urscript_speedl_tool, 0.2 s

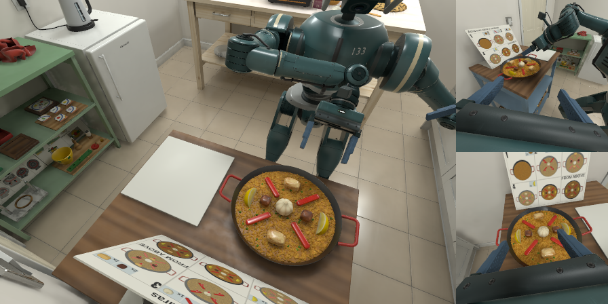R 247 469 404, -38 58 -72, -91 -10 39, 99. L 572 429 452, -94 31 -10, -3 22 98, 110. Base. Camera 664, -1 76 65, 100 1 0

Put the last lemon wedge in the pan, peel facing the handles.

speedl(in_tool([-0.024, 0.044, -0.040, 0.00, 0.00, 0.00]), a=5) # right
rq_move(0) # right
speedl(in_tool([0.000, 0.000, 0.000, 0.00, 0.00, 0.00]), a=5) # left
rq_move(0) # left
set_base([0.000, 0.000, 0.00])
